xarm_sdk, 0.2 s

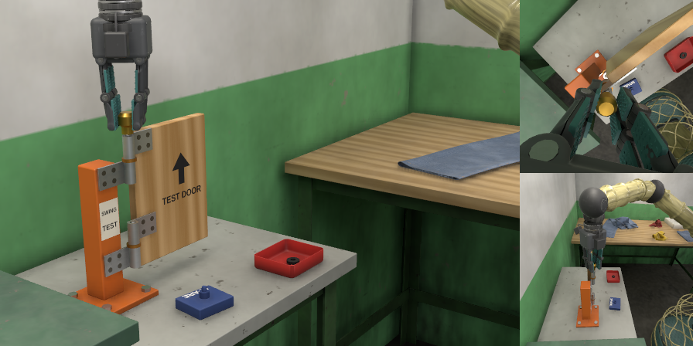R 815 125 297, 0 0 -100, -78 -63 0, 23. Camera -120 894 555, 63 -72 -28, -76 -65 -1
arm.set_servo_cartesian([815.2, 124.6, 296.7, -180.0, 0.1, -51.2])
arm.set_gripper_position(178)

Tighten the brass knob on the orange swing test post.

arm.set_servo_cartesian([814.7, 125.4, 296.7, -180.0, 0.1, -78.2])
arm.set_gripper_position(0)
